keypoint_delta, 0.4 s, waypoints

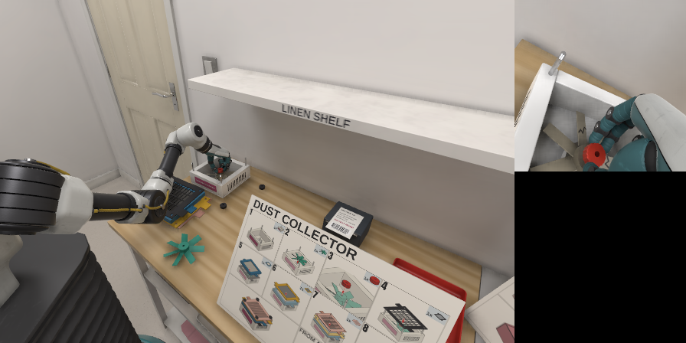R -164 584 903, 0 100 -1, 80 0 60, 18, tips 16 32 123, 23 65 125, 6 64 125, -10 40 63, -21 39 57. Base. Camera 647, -1 55 83, 100 1 0

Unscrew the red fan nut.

R502500499528500502469500502t500520493i499490497m500489496r500500495l501501497 B500500500
